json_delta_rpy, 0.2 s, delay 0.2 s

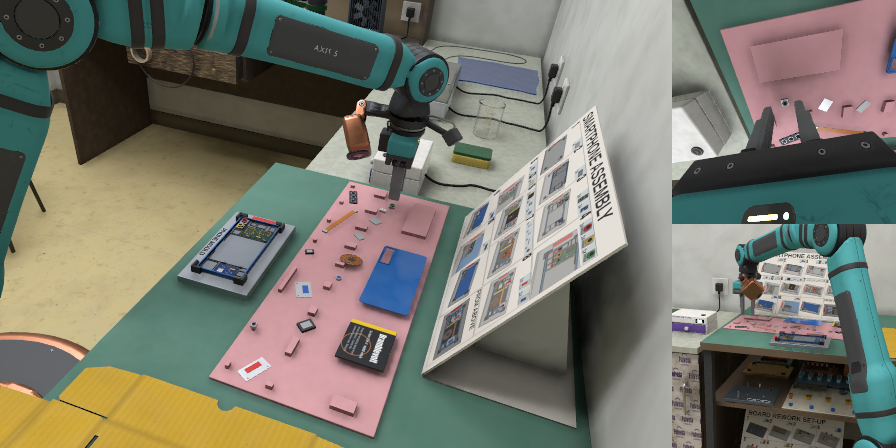R 633 548 48, 0 0 -100, 5 -100 0, 30. Camera 749 -311 523, -21 81 -55, 95 31 9

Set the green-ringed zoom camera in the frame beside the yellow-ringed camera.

{"arm": {"position": {"x": -0.3, "y": -0.9, "z": -4.7}, "grip": 0.15}}
